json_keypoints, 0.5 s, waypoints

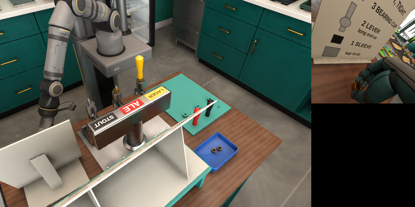R 354 -454 54, 0 0 -100, 53 -85 0, 13, tips 13 25 105, 20 51 105, 6 49 106. Base. Camera 968 -458 747, -54 46 -71, 63 77 2
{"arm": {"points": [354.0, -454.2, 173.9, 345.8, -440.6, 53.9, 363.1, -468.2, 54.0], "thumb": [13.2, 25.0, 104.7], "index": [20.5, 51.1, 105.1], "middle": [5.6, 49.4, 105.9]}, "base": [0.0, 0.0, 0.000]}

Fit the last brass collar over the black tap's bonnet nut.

{"arm": {"points": [378.2, -397.1, 295.1, 371.5, -389.8, 175.1, 385.8, -403.8, 175.1], "thumb": [13.2, 34.1, 102.7], "index": [19.4, 47.1, 104.1], "middle": [4.6, 44.4, 103.9]}, "base": [0.1, 0.0, 0.000]}
